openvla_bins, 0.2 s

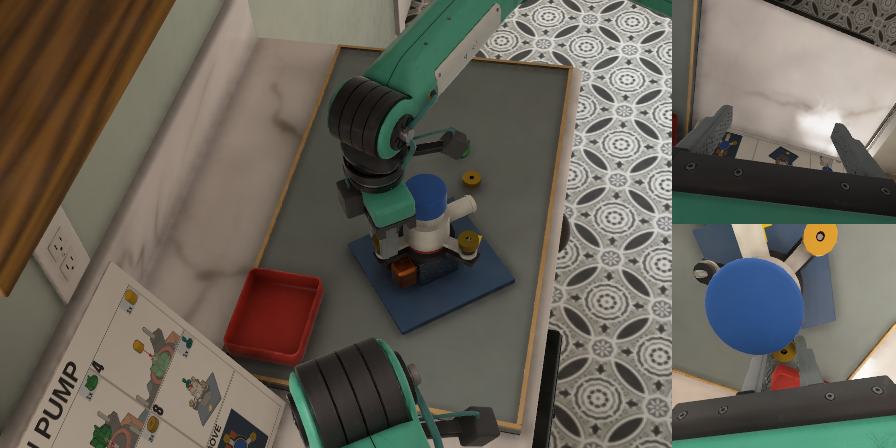R 58 17 1088, 10 61 78, 35 71 -61, 25. L 33 251 783, 11 62 78, -11 79 -61, 110. Base. Camera 980, -10 -61 -78

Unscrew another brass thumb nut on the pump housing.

128 128 128 125 111 107 0 128 128 128 128 128 128 255 128 128 128
